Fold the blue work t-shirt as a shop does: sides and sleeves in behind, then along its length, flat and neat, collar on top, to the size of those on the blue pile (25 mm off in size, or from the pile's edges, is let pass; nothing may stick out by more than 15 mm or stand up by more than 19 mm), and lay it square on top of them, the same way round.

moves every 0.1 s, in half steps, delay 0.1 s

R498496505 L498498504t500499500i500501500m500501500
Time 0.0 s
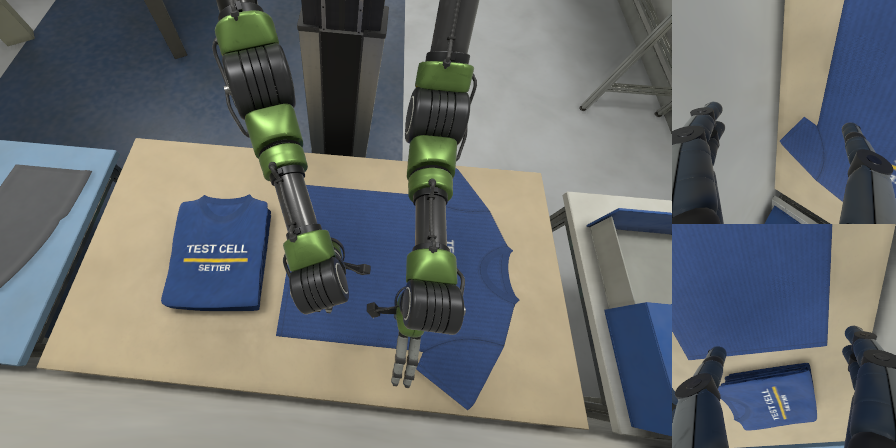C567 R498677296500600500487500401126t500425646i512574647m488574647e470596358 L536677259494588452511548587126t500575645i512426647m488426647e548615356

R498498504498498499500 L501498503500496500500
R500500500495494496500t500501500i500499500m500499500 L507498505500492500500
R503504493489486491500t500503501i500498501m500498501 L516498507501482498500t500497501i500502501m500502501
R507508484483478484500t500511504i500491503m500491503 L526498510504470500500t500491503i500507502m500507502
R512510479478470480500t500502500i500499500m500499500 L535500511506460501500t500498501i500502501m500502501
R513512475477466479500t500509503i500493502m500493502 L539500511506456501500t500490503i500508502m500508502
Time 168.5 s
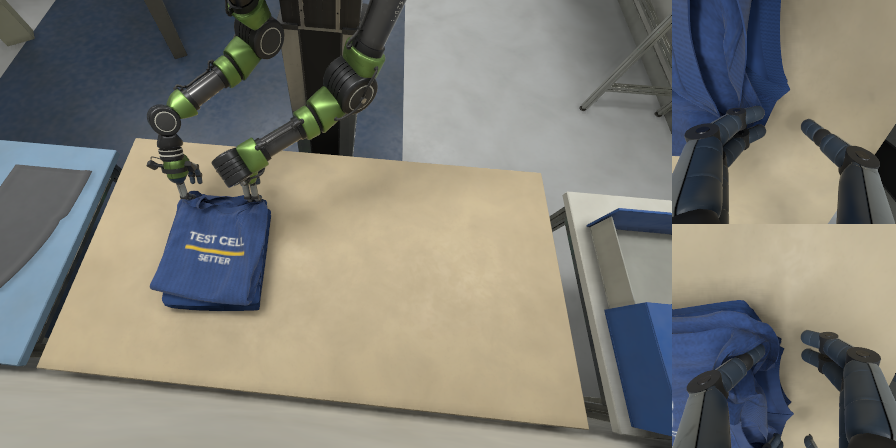C567 R390717377500600499500501600041t500469646i512527646m488527647e452643453 L439717376499600500500500600040t500528646i512469646m488472647e511640403

R499510526t500507499 L504508526i500507500m500501500
R500510524t500508499 L504508521i500508500
Rt500508499 L503508517i500509500
R502510516t500509499 Li500511499
L504508511i500512499
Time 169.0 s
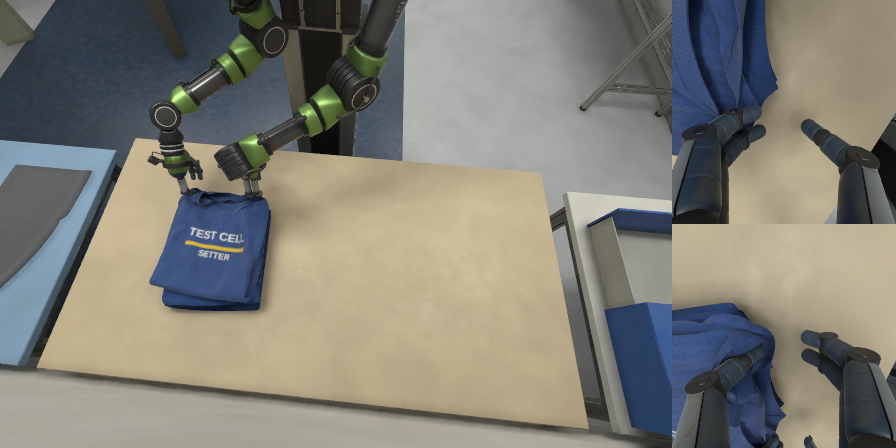C567 R390717380500600498500502600041t500469646i512527646m488527647e454642453 L440717380499600499500501600040t500528646i512467647m488473647e513640404

Rt500510499 Li500513499
Li500514499
Rt500508499
Li500512499
Rt500503499 Li500511499
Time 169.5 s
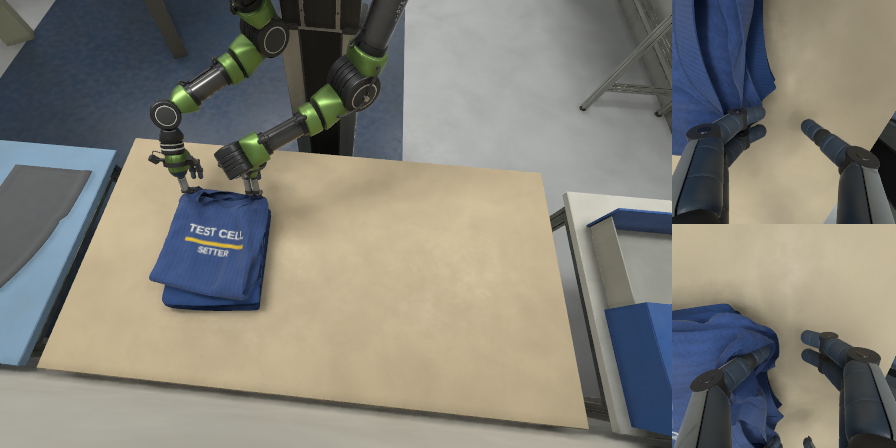C567 R390718381500600499501501600033t500477645i512527646m488527647e455642453 L440717380499600499500501600038t500528646i512473647m488473647e513641405

Rt500500501
Rt500498500
Rt500497501
Rt500496501
Rt500495501
Rt500494501
Rt500494501 Li500509498
Rt500493501
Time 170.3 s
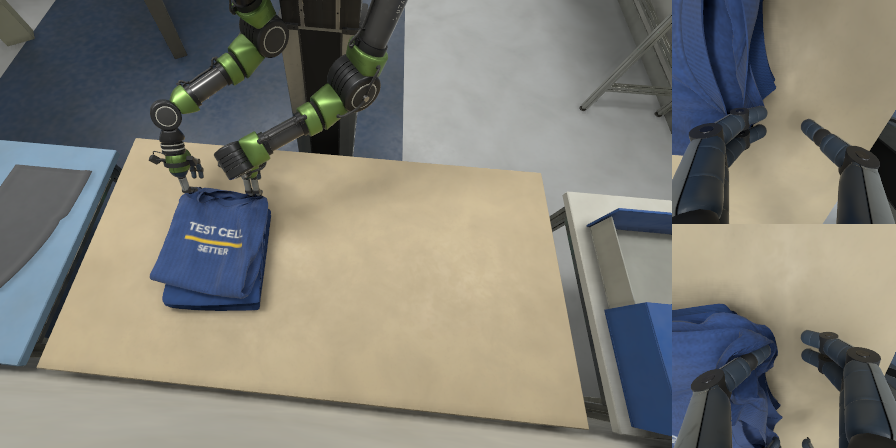C567 R390718382500600500501500600034t500476645i512527646m488527647e454642453 L440717380499600499500501600037t500528646i512474647m488473647e513641405

Rt500493501
Rt500492501 Li500503500
Rt500492502 Li500501500m500499500
Rt500492502 Li500499500
Rt500492502 Li500498500m500498500
Rt500492502 Li500497501
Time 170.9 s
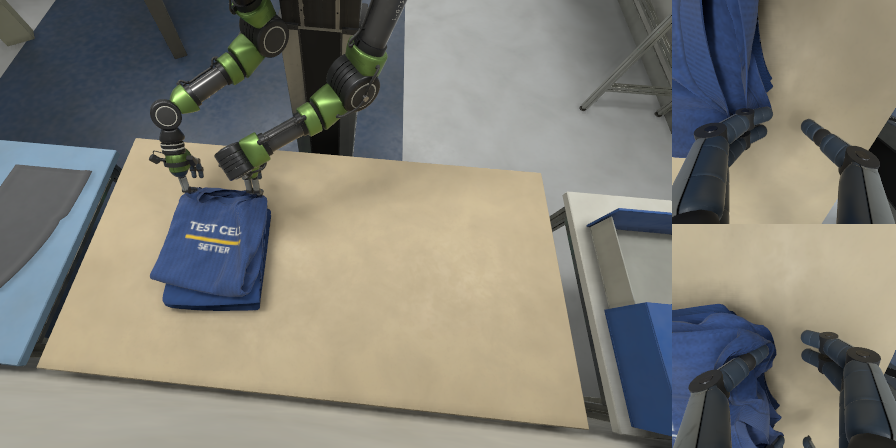C567 R390718382500600500501500600036t500474645i512527646m488527647e455642453 L440718381500600500500500600034t500528646i512479646m488474647e512640404

Rt500492502 Li500497501
Li500496501
Rt500492501 Li500495501
Rt500492501 Li500495501
Li500495501m500499500
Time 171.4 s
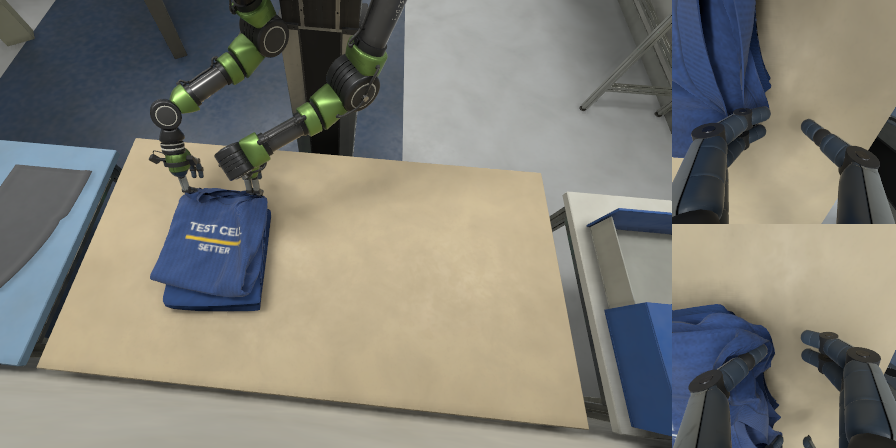C567 R390718382500600499501501600038t500472646i512527646m488527647e455642453 L440718381500600500501500600036t500528646i512476646m488473647e512640404

Li500495501
Li500494501m500501500
Lm500501500
Li500494501
Li500494501
Rt500495501
Li500494501
Rt500496501
Li500494501
hold
Rt500497501
Li500494501
hold
Rt500497501
Li500493501
Rt500498501
Li500493502
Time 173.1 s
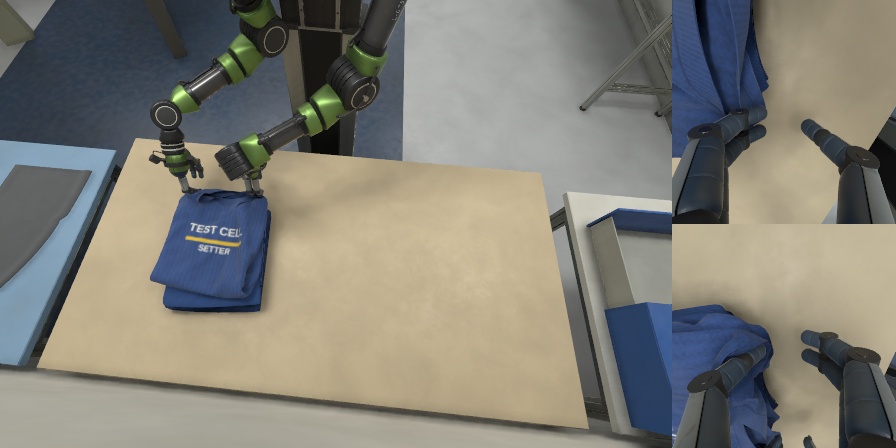C567 R390718382500600499501501600039t500471646i512527646m488527647e454642453 L440718381500600500501500600037t500528646i512473647m488473647e513640404

hold
Rt500498500
hold
hold
hold
Rt500499500
Li500493501
hold
hold
hold
Rt500499501
hold
hold
hold
Rt500500501
L500502500
hold
Rt500499500
hold
hold
Rt500500499
hold
hold
hold
hold
Rt500500501
hold
hold
hold
hold
hold
hold
hold
hold
hold
Li500494501
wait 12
Li500495501
hold
hold
hold
hold
hold
hold
hold
hold
hold
hold
Rt500501500
hold
hold
hold
hold
Li500496501
hold
hold
hold
hold
Rt500500499
hold
hold
hold
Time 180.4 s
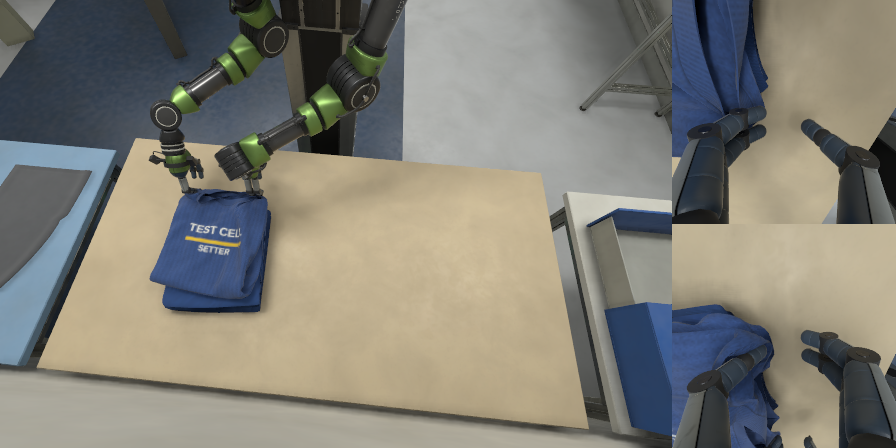C567 R390718382500600499501501600038t500472645i512527646m488527647e454642453 L440718381500600500500500600038t500528646i512473647m488473647e513640404

Rt500500501
hold
hold
Rt500500501
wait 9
Li500497501
hold
hold
hold
hold
hold
Rt500499499
hold
hold
hold
R502498501502500501500t500500501 L502498501
R502494501 L501492503498500499500
R502484501504500500500 L501482503496500498500
R501474498506500501500 L501472503494500499500
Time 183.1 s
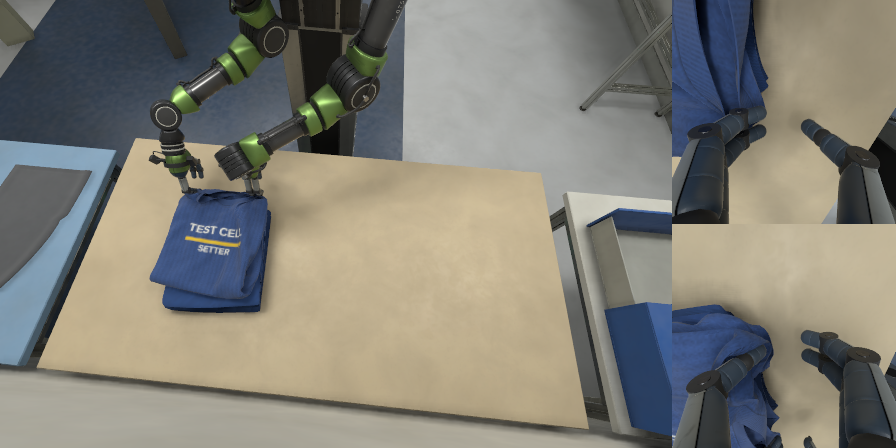C567 R390718382500600500501500600038t500471645i512527646m488527647e454642454 L440718381500600500500500600038t500528646i512472647m488473647e513641405

R501462498508500501500 L502460505492498499500
R502454496509500500500 L503452503487498499500i500502499
R502444490 L503442497486496498500
R503438484 L503436488483494499500
R502434470500500500500 L504434471481494498500
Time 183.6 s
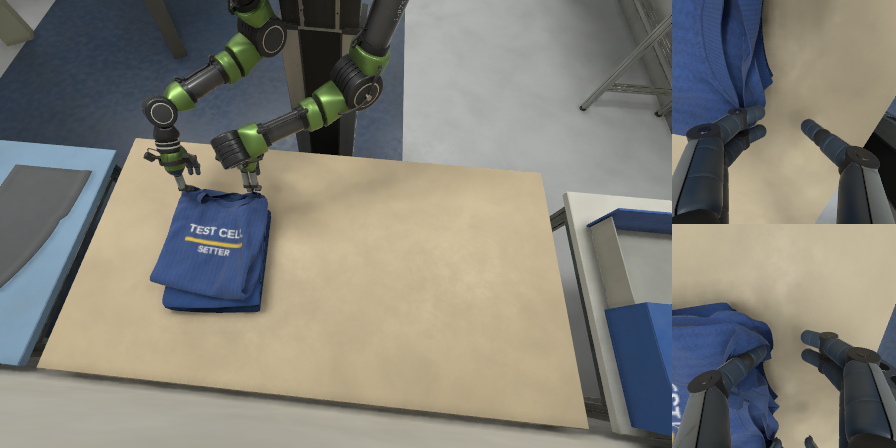C567 R390710381500600505501495600038t500471646i512527646m488527647e452642454 L440709380501600492499508600038t500528646i512472647m488473647e516642407

R504434456497500501500 L505434454479492497500i500501500
R506434442496500500500 L504436436478492499500
R508438432496500500500 L505438425478492499500
R508442427494500499500 L502444422478494499500
R506446426 L502450422481494498500
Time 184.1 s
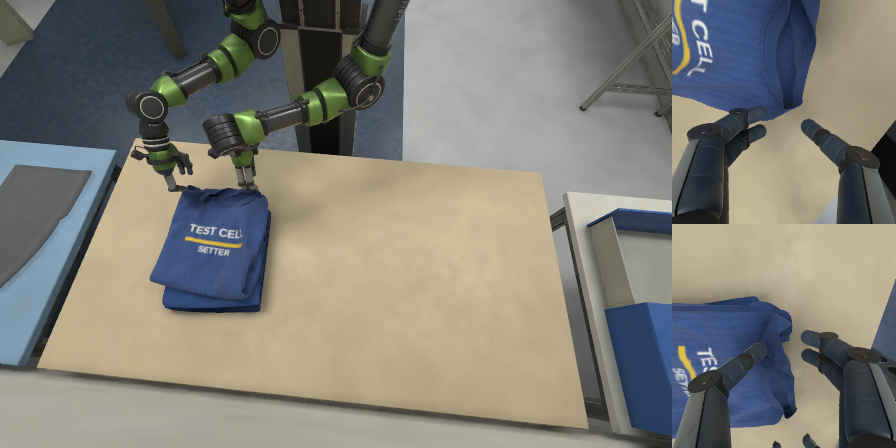C567 R391697371500600503501497600038t500471646i512527646m488527647e446644451 L440697369502598479494521598038t500528646i512473647m488473647e515642406

R508450427492500499500 L499454423483496499500
R507454429491500500500 L499456423484496497500
R508456427489500500500 L497460422486496498500
R508460427491500500500 L496464420486496498500
R506464426491500500500 L495468417486498498500
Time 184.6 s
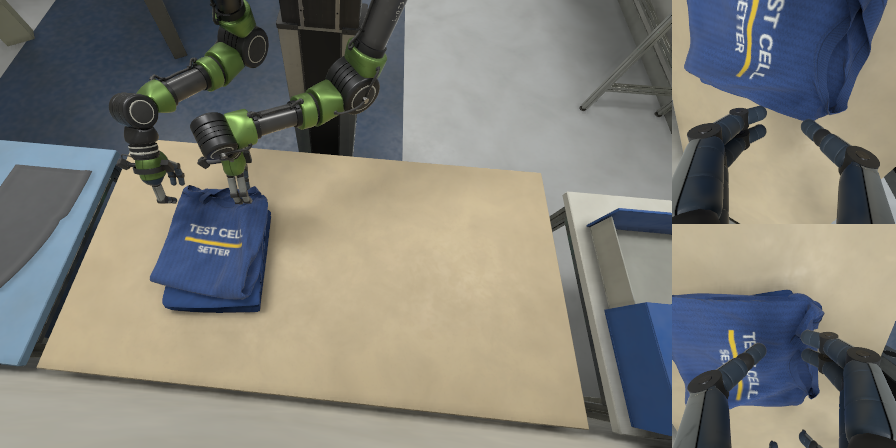C567 R391688356500600498501502600038t500471646i512527646m488527647e439646445 L440688354504595468491532594038t500528646i512473647m488473647e511639401

R506468426491500500500 L494470419486498498500
R508472432491500500500 L496476424487498499500
R507476440 L495480432489498500500
R507482450494500499500 L496486444491498500500
R504486460 L499490453
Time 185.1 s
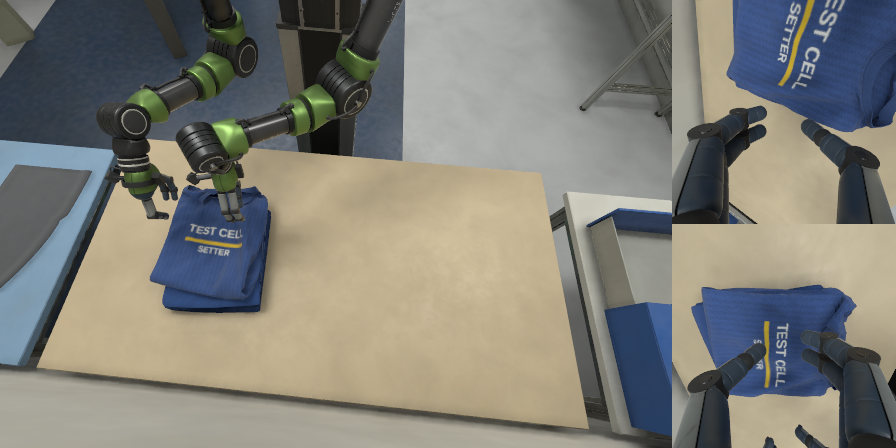C567 R392683342500600493501507600038t500471646i512527646m488527647e433647436 L438683338505592461490539591038t500528646i512473647m488473647e506635394

R506492472496500500500 L499492467494500499500
R504492482 L501494478
L500496489
hold
hold
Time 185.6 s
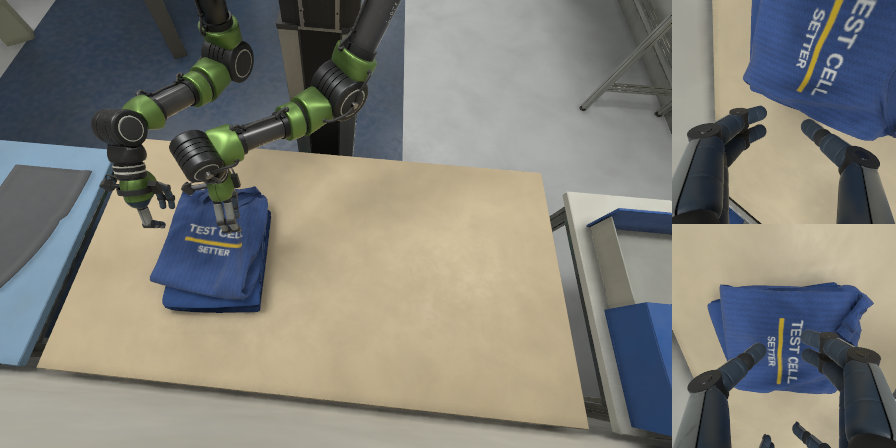C567 R393681337500600491501509600038t500471646i512527646m488527647e432647434 L438682332506591458490542590038t500528646i512473647m488473647e504634392

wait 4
R502498501 L502500501
hold
hold
hold
R503500503 L502500505
R504504506 L503502508502500501500
R506510511 L502508514504502502500
R508516517503502499500t500501500 L504514519508504501500
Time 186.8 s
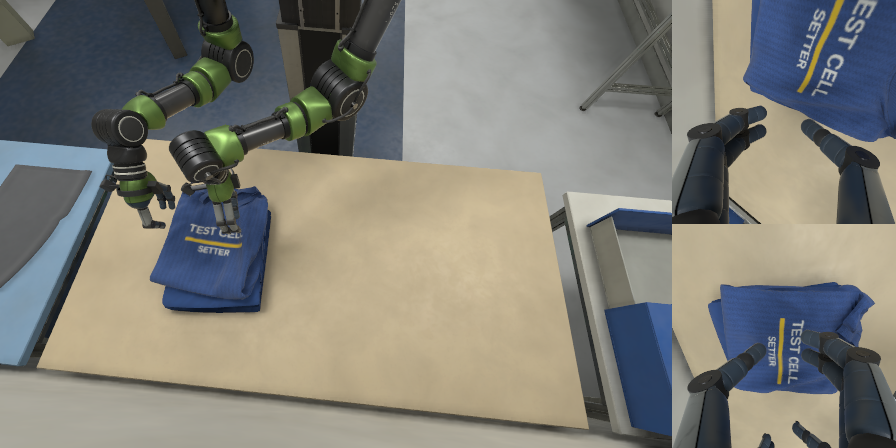C567 R393682337500600491501509600038t500471646i512527646m488527647e432647435 L437683332506591459490542590038t500528646i512473647m488473647e504634392

R511524525503504499500t500505499i500497500m500496500 L504522526511506500500t500495499i500503499m500503499
R513530530504506500500t500504500m500497500 L505528533514506502500t500497500i500503500m500503500
R515536535504506500500t500504499 L506534540517508501500t500496499
R515540540506508501500t500510497i500492498m500492498 L506538546519508502500t500491497i500508498m500508498
R516544542506508501500t500503500i500498500m500498500 L507542549521510503500t500498500i500501500m500501500
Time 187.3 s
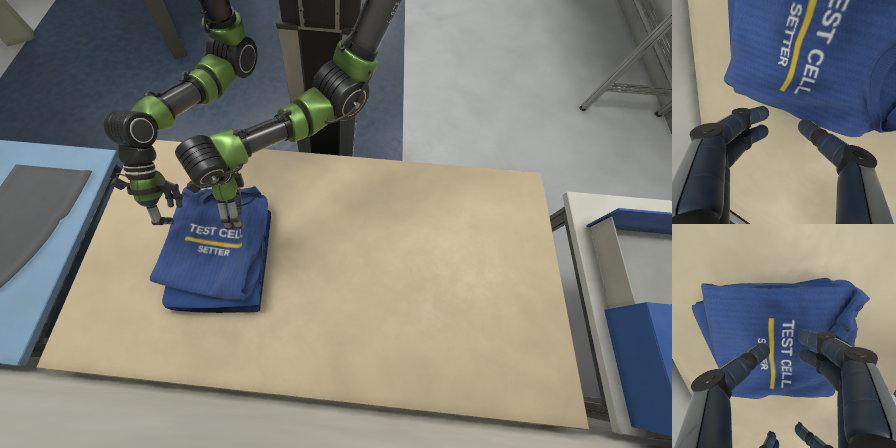C567 R395688342500600494504506600028t500478644i512523646m488523646e435647440 L438688339503594467494533594028t500522644i512477646m488477646e506635393

R516546542506508501500t500507499i500495499m500494499 L507542549521510503500t500493499i500506499m500506499
R517544540504508500500t500495502i500503501m500503501 L506540546521510503500t500504502i500498501m500498501
R515542540504508500500 L505538544519508502500
R513536534504506500500i500503501 L504534541519508502500
R512532532504506500500 L504530535515506500500
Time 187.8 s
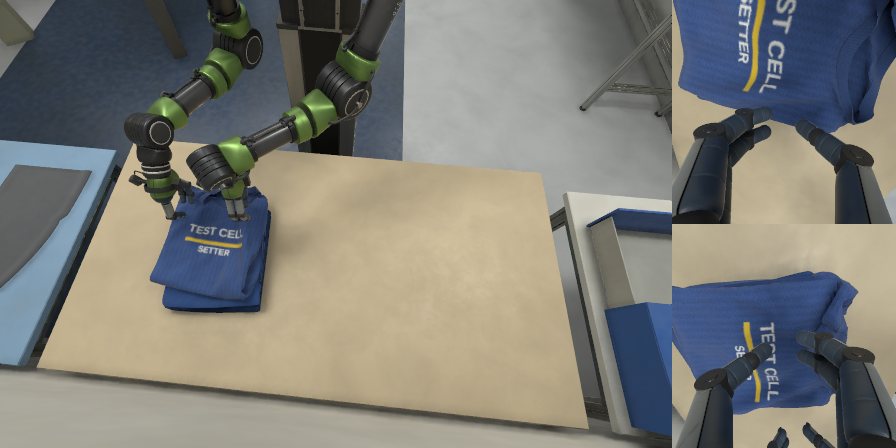C567 R398697350500600498510502600029t500477646i512523646m488522646e438646446 L439697348501598480500520598028t500523645i512478646m488478646e507636394

R510526526 L504524530513506501500t500501500
R508522521503504499500 L505520524510504502500t500501500
R506514516 L504514519508504501500
R504508511502502501500 L503510512
R504504506
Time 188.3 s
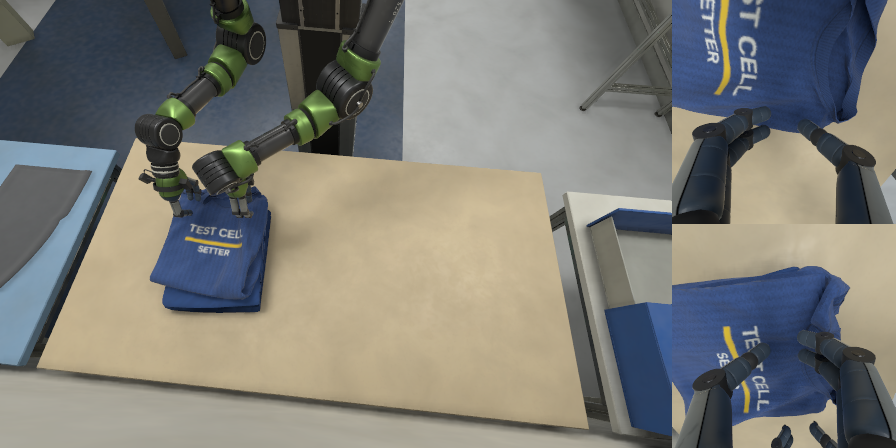C567 R399701354500600499512500599030t500476646i512523646m488523647e439645449 L439701353500599487503513599029t500524645i512477646m488478646e507636395

hold
hold
hold
R503502508 L505502509502500501500
R504510515503500499500 L507508514506502501500
R506524527505500498500 L511522525513504499500
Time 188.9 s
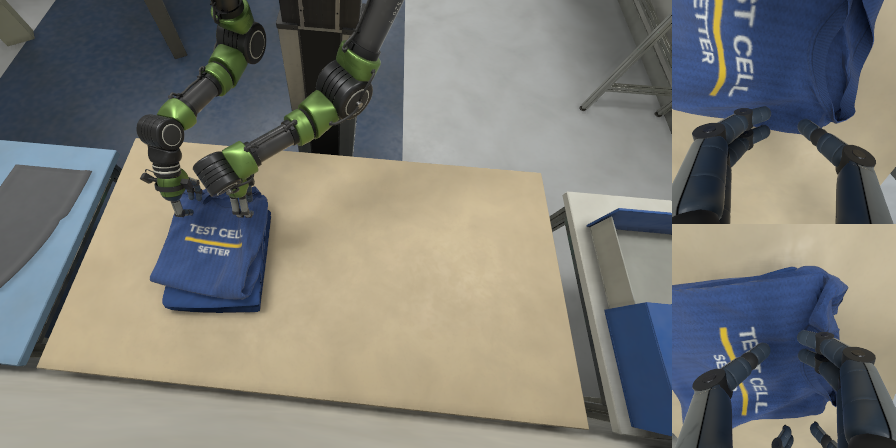C567 R399702355500600500512500599030t500476646i512523646m488523647e440645450 L439702353500599489504511599029t500524645i512477646m488478646e507636395

R507538534507500499500 L512536532520506500500
R506548531507502499500 L511548529522506499500
R505552524507502499500 L508554521522506499500
R503548512 L506552511
R504542506 L502546505
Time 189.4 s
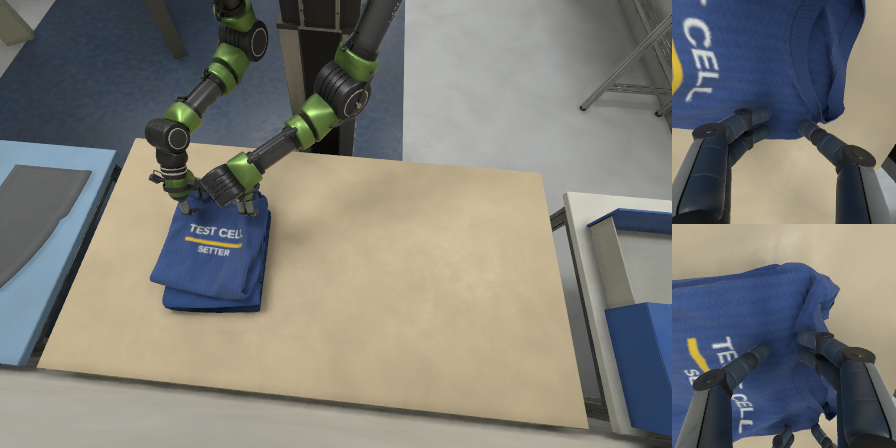C567 R400711360501600505513495599030t500476646i512523646m488523647e440645451 L441710358500600502507498600029t500524645i512477646m488478646e505634392

R503532503 L503536503
R503522503t500497500i500503500m500503500 L501524503t500503500i500497500m500497500
R502512505 L502514505
R502508505t500496500i500505500m500504500 L503508508502500501500t500504500i500495500m500494500
R503506508499498502500t500494500i500506500m500504500 L503506508500500500500t500504500i500494501m500493501
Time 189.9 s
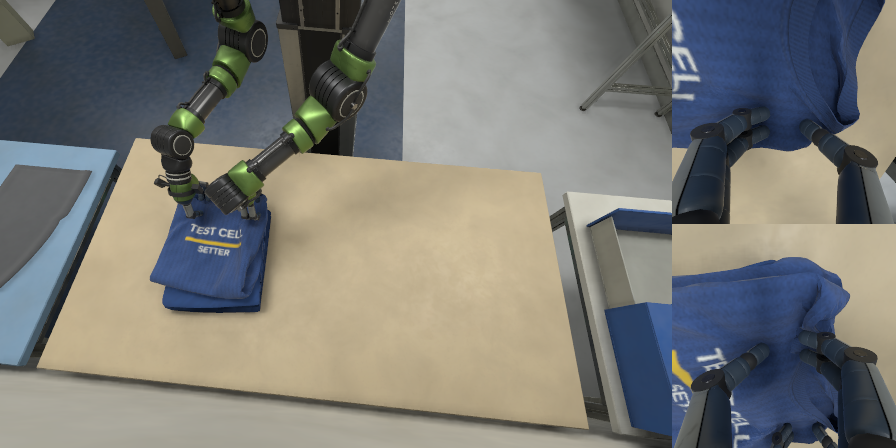C567 R400715360501600505513495599034t500474645i512525646m488525647e440645451 L441715359500600503508497600034t500527645i512476646m488476646e503633391

R503504508497498501500t500493500i500506500m500504500 L503506508t500505500i500493501m500492501
Rt500491500i500508500m500504500 L503506508497498501500t500504500i500492501m500491501
R502504505496500500500t500491500i500508500m500504500 L504506506496498500500t500504500i500491501m500490501
Rt500490500i500509500m500505500 L504506506t500503500i500489501m500488501
R501502503496498500500t500489500i500508500m500505500 L503504503496500500500t500504500i500489501m500488501
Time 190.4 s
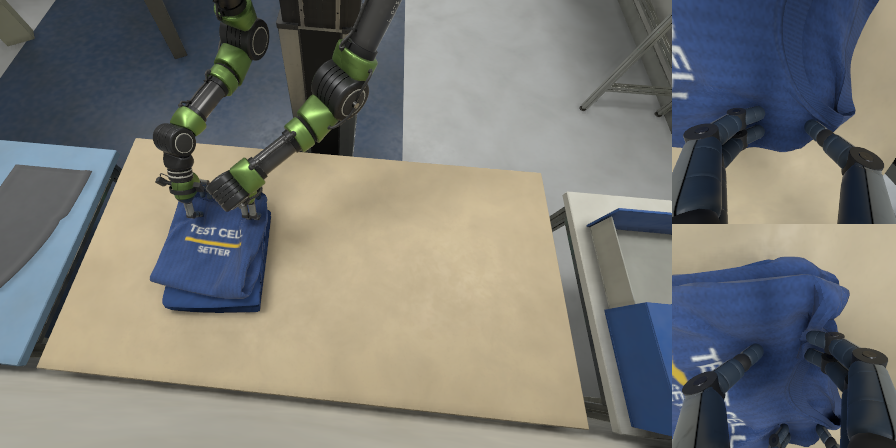C567 R400716361501600503513497599049t500467645i512535646m488531647e441645452 L441716360500600501507499600046t500532645i512470646m488470646e505634392

Rt500489501i500508501m500505500 Lt500504500i500488501m500487501
R501502498497498501500t500488501i500504501m500506500 L504506502497498501500t500504500i500488501m500487501
R502502496497498501500 L504506502497498501500t500504500i500488501m500487501
R502502496497498501500t500490500i500501500m500506500 L504506500496498500500t500505500i500488500m500488500
R502502496497496501500 L503504499496498498500t500505500i500488500m500489500
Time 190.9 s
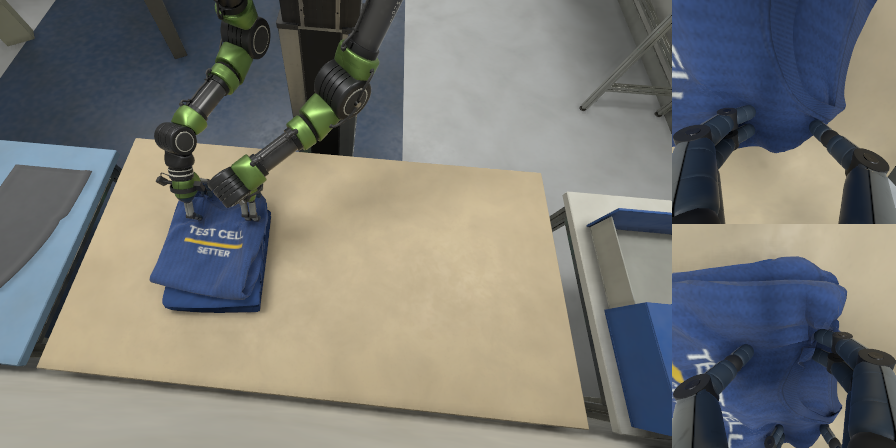C567 R400716361500600500511500599067t500456645i512541647m488538647e442644453 L441716361499600498506502600063t500538645i512459646m488458647e506635394

R502502496t500490500i500503500m500506500 L503504497496498498500t500506500i500488500m500489500
R502502496497498501500i500503500m500504500 Li500491500m500492500
R502502496496498500500t500493499i500506499m500505500 L503504499498498499500t500505500i500492499m500492499
R502502496i500506499m500504500 L503502499497498501500i500494500m500494500
R502502496496496500500t500494499i500508499m500506500 Lt500505500i500493500m500493500
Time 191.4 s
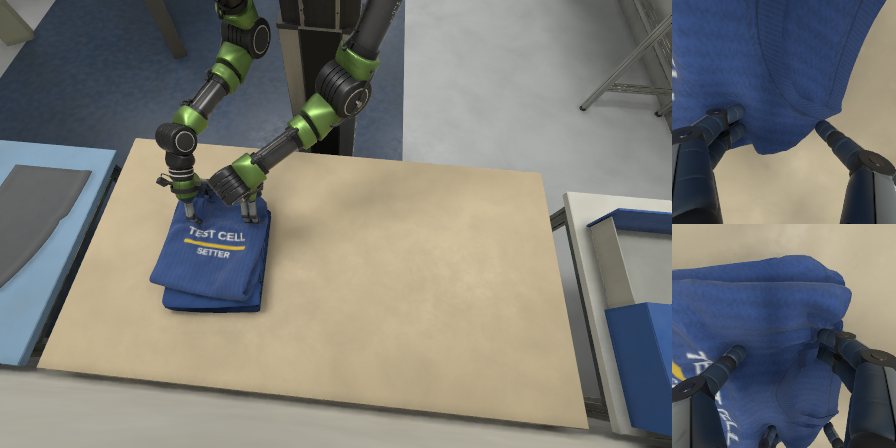C567 R400716360500600498509502600081t500447645i512546646m488545647e442644453 L441716360500600496505504600079t500545645i512449646m488449646e507636395

R502500496t500495500i500507500 L504502500497498501500i500495500m500495500
R500500496t500494500i500509500m500507500 Lt500505500i500495500m500495500
R500502496498498499500t500496500m500506500 L504502502498496499500m500497500
R502502496498496499500t500496500i500508500m500509500 L502502501t500505500i500495500m500495500
R502502496496496500500i500506500 Lm500496500
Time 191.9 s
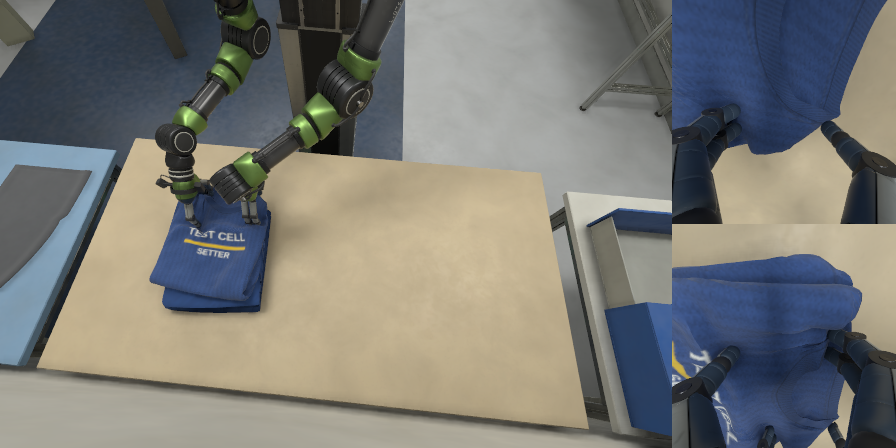C567 R400716359500600496507504600096t500441645i512556646m488553647e442644453 L441716360499600494504506600090t500551645i512445646m488445646e508636396

Rt500495500i500507500m500509499 L503502499498498499500t500505500i500494499m500495499
R501502498m500508499 Li500495499
R501504498497498501500t500495500i500507499m500509499 Lt500505500i500493499m500494499
R502504496497496501500m500508499 L503500499500498500500i500495500
Rt500495500i500507499m500508499 Lt500505500i500494500m500494500
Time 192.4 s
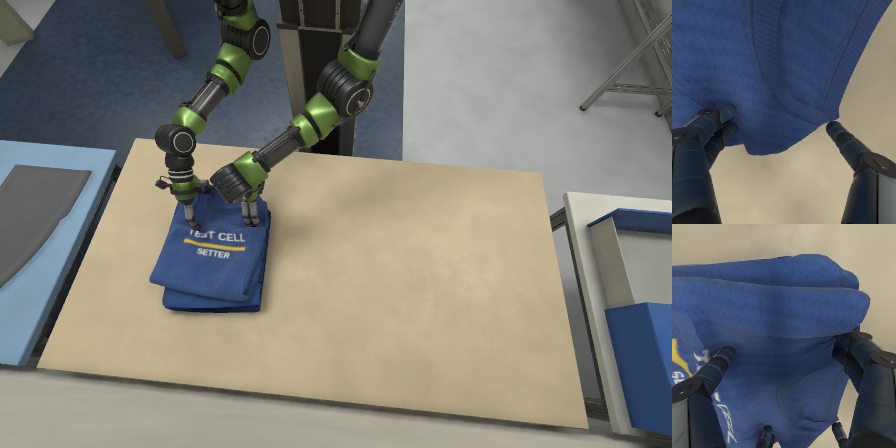C567 R400717358500600495506505600110t500436645i512563646m488563646e442644452 L441717360500600493503507600101t500558646i512439646m488439646e508637396

R501502498498496499500i500505500 L502500501500498500500i500495500
R501502498t500495500i500507500m500506500 L502500501500498500500t500505500i500494500m500494500
R500504500496498498500i500505500
R500504500496498500500t500495500i500507500m500505500 L501500503500498500500t500505500i500494500m500495500
R501504503m500502500 Lt500503500
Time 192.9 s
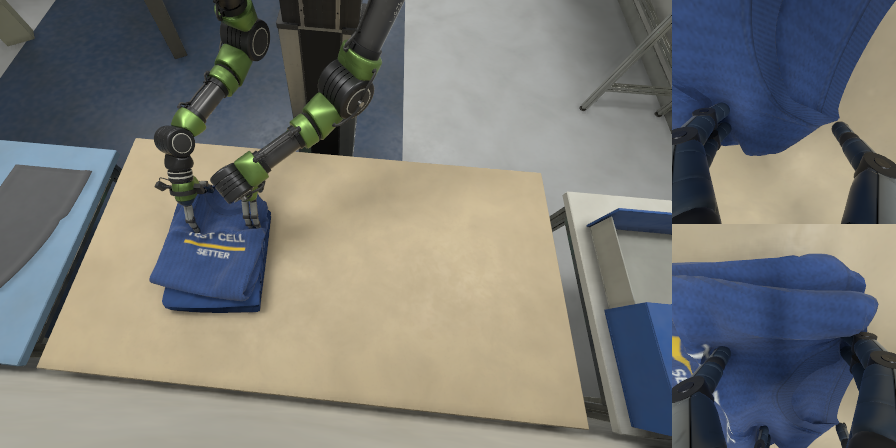C567 R400717357500600494504506600124t500430645i512569646m488572645e442645452 L442717360500600493502507600115t500564646i512432646m488432646e508637396

R501504503497496501500t500495499i500507499m500503500 L500502504500498500500t500504500i500495499m500496500
R502506505t500496500
R502504505t500495500i500505500m500503501 L500500504t500504500i500495499m500496500
R501502507i500503500 L502500505t500503500i500496500
R501500507i500500501m500500501 L501500507
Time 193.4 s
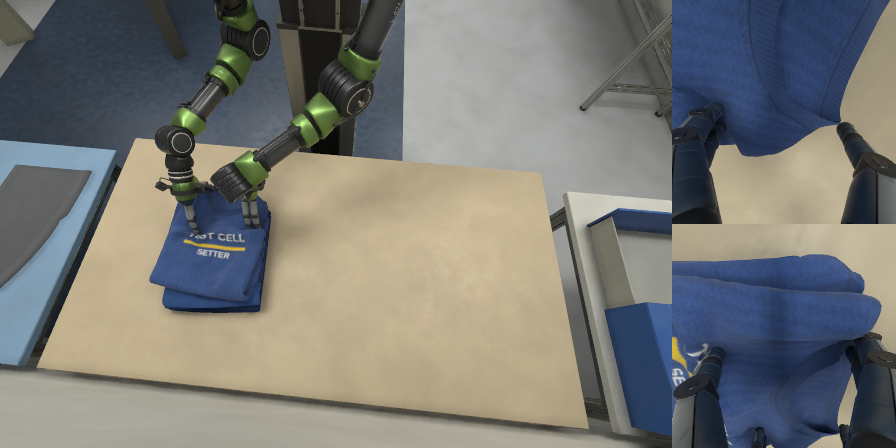C567 R400717357500600493502507600126t500423645i512579645m488577646e442645452 L441717360500600493501507600126t500570645i512426646m488427646e508637396

Ri500497501m500497501 Li500500501m500500501
Rt500501500i500495501m500496501 Li500501501m500501501
Rt500502500 Li500502501m500502501
Rt500503500 Li500503500m500503500
Rm500498500 Li500504500m500504500
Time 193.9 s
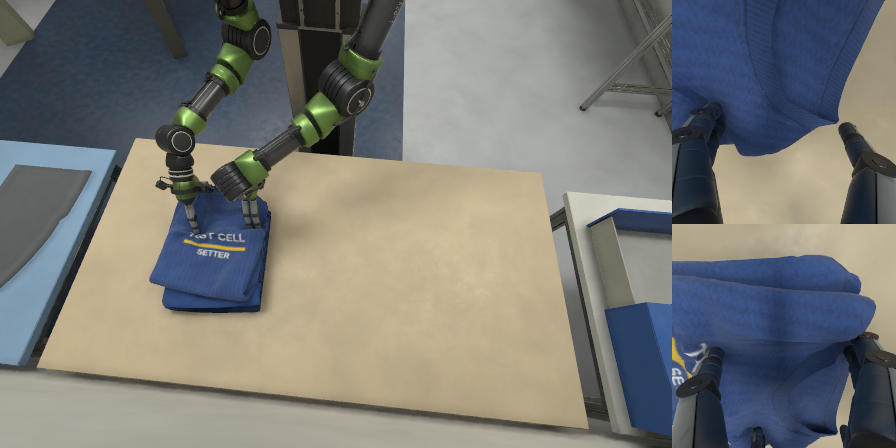C567 R400717358500600493502507600126t500424645i512574646m488574646e442644453 L441717361500600493501507600126t500571645i512427646m488428646e508637397

Rt500502501i500498501
Rt500502501m500497500 Li500503501m500503501
Ri500497501 Li500503501
Rt500503501m500498501
Rm500498501 Li500503501
Li500503501
Ri500497501m500498501 Lm500503500
Li500504501
hold
Lm500501501
Rm500498501
hold
hold
Rt500501500
Li500502501
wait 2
Lm500501500
Ri500497502
hold
Li500502501m500501500
Rt500500501 Lm500500501
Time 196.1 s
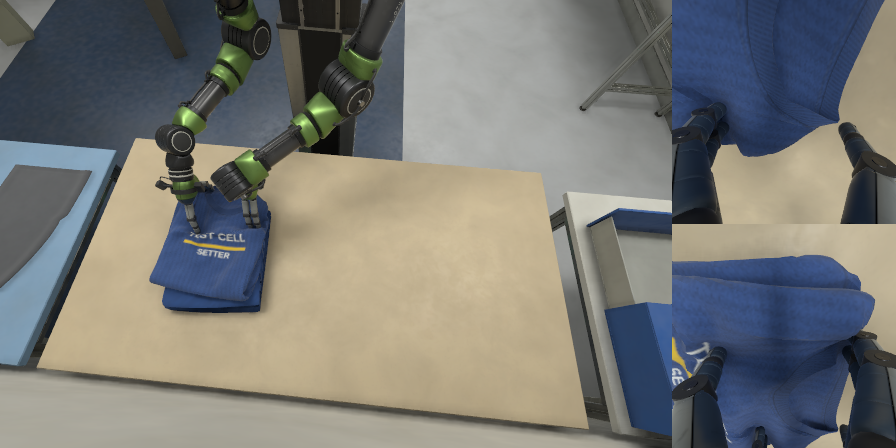C567 R400717358500600493502507600126t500426645i512573647m488573647e442644452 L441717361500600492501508600124t500571645i512430647m488431647e508637397

Lm500500501
Lm500501500
Rm500498501 Lm500500499
Rt500501500i500497500
hold
Rt500501500
hold
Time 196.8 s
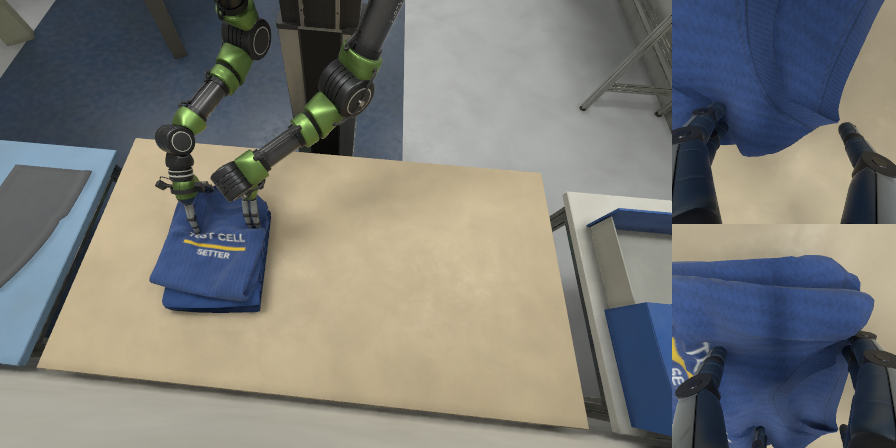C567 R400717358500600493502507600126t500426646i512573646m488573647e442644452 L441717361500600492501508600124t500571645i512430647m488430646e508637397

Ri500497501 Lm500500501
Lt500501500i500501501m500499501
R502498501 L501498503
R501496503500500500500t500502500m500497501 L502494501t500499500i500502500m500501500
R503488503t500505502i500495502m500496502 L504488502499498502500t500499500m500501500
R503482503502500501500t500511504i500491503m500492503 L504480502497498501500t500497500i500503500m500502500
R505472504t500518505i500485504m500486504 L503470503t500495501i500503501m500503501
R505466504504500500500t500520504i500484503m500485503 L501462503496498500500t500498500i500502500m500501500
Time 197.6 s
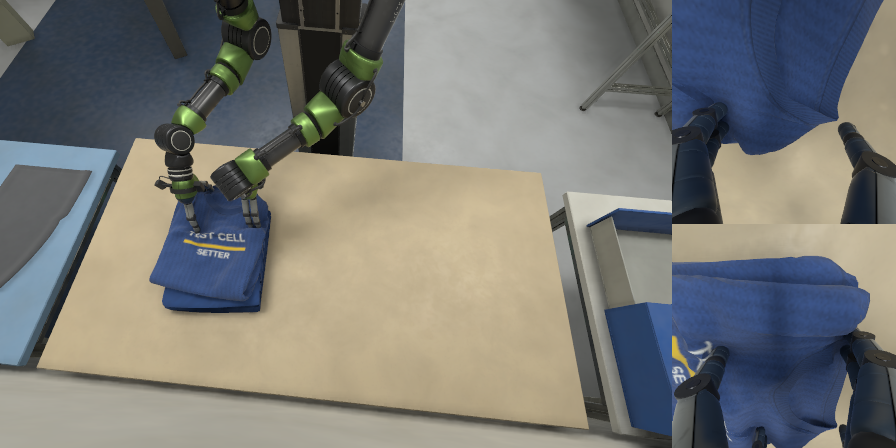C567 R400715358500600494502506600118t500433648i512567648m488568649e443644453 L441715361500600492500508600121t500569646i512432647m488431647e510638398

R505460504504500500500t500515502i500488502m500488502 L500456500494498499500t500497500i500503500m500503500
R504458502504500500500t500510500i500492500m500492500 L500454500493496501500t500496499i500503499m500503499
R503456499t500506499i500494500m500494500 L502456496491496500500i500503499m500503499
R502458496t500503499i500497499m500497499 L501456494489496500500t500496500i500504500m500503500
R501458494t500486495i500509496m500510496 L500458489487496499500t500497500i500504500m500504500
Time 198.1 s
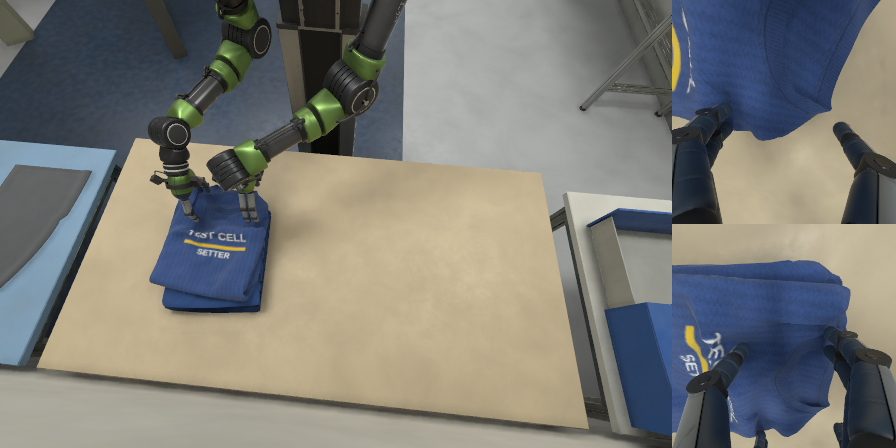C567 R400708358500600496502504600081t500453650i512551650m488552651e442644453 L441707360500599487498513599110t500564645i512437647m488436647e512639400

R499458488t500486495i500508496m500510496 L498458484487496499500t500495500i500505500m500505500
R497458483500498500500t500490496i500506497m500507496 L499460478487496501500i500504500
R493458477t500500498i500499499m500500498 L497460472487496501500t500495500i500505500m500504500
R492460474m500497500 L499462469487496499500t500496500i500505500m500504500
R491462470t500505500i500495500m500495500 L497464468487496499500t500494500i500505500m500505500
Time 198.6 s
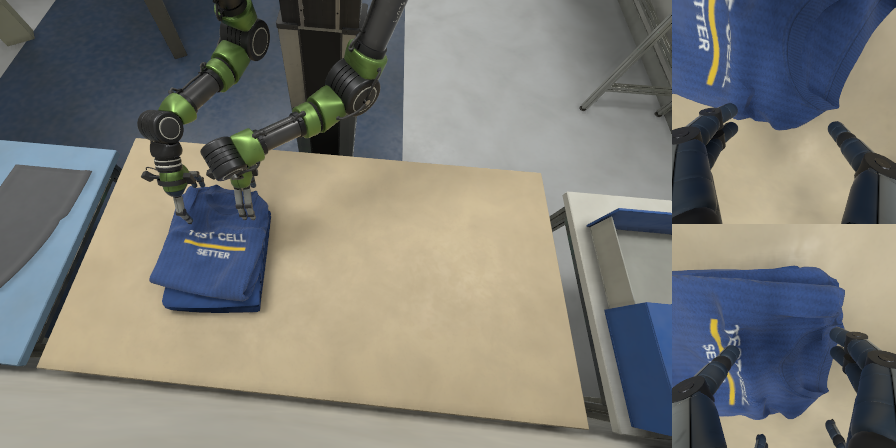C567 R399700355500600496502504600098t500442645i512557647m488559647e441645450 L441699356500598479496521598098t500557645i512443647m488442647e512639400

R492464468497498501500t500504500m500495500 L498466466487496499500i500504500m500505500
R494466469t500506500i500495500m500496500 L495468467487496501500t500494500i500505500m500505500
R493468471t500504500i500496500m500495500 L498472466487498499500t500496500i500505500m500505500
R495470472497500501500t500505500i500495500m500495500 L498474466489498500500t500495500i500505500m500505500
R494472469i500496500m500495500 L498476466489498500500i500504500m500505500
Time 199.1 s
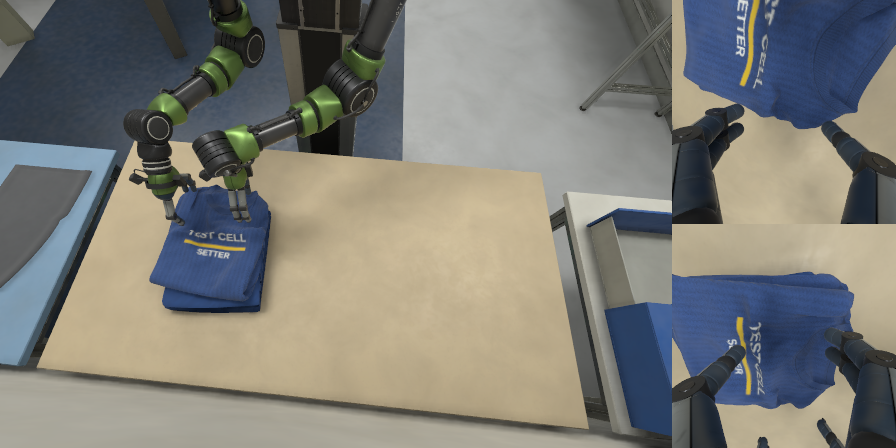C567 R398693349500600495501505600085t500449645i512550647m488552647e437646445 L440693349502596471493529595083t500550645i512451647m488449647e510638398

R494474469496500500500t500505500i500495500m500495500 L498476464491498500500t500495500i500505500m500505500
R495476467t500504500i500496500m500495500 L497476463491498500500i500505500m500505500
R495476467496500500500t500505500i500495500m500495500 L497476462492498499500t500495500i500505500m500505500
R496476465496500500500t500504500i500496500m500495500 L497478462492498499500t500496500i500504500m500505500
R495476463i500498500m500498500 L498478460492498499500t500498500i500501500m500501500
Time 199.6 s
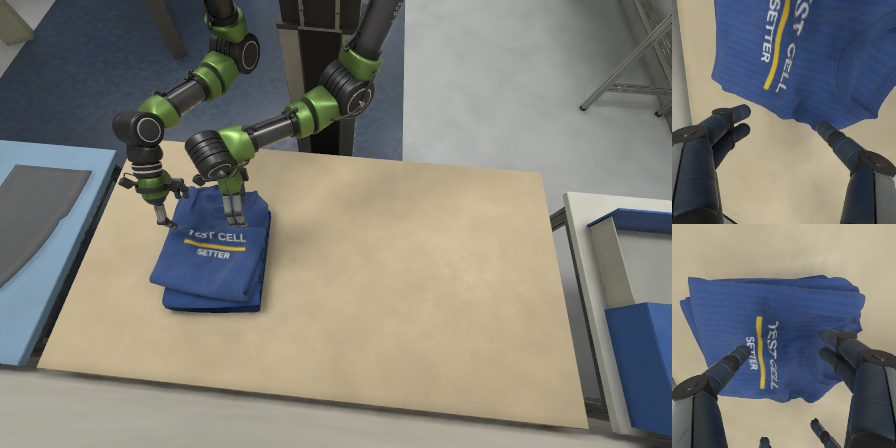C567 R396689342500600493501507600072t500455645i512544647m488545647e435646440 L439688341502594465492535593070t500544645i512457647m488456647e508636396

R495478463496500500500t500509500i500493500m500493500 L497480457489498500500t500492500i500506500m500506500
R495480463t500505500i500495500m500495500 L497482457t500495500i500505500m500505500
R495482463496500500500t500505500i500495500m500495500 L496484459491500500500t500495500i500505500m500505500
R496484465t500502500i500498500m500498500 L496486459492500499500t500495500i500505500m500505500
R497486468t500509499i500494499m500494499 L498488464492498499500t500496500i500505500m500505500
